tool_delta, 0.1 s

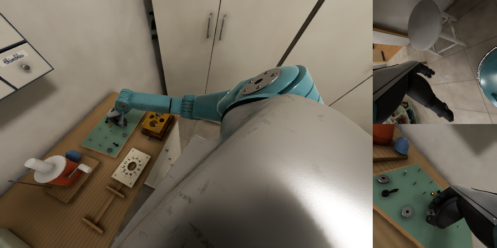R -351 563 379, 0 100 0, -97 0 25, 15, tips 15 30 124, 24 60 125, 6 59 125. L -203 751 -303, 58 77 -27, 81 -51 28, 96, tips 15 12 123, 21 -106 124, 4 -106 125. Base. Camera 1362, 0 83 56, 100 0 0

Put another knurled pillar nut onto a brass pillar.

R501485460500500497485t501510498i499495498m500496498 L500500500 B500500500
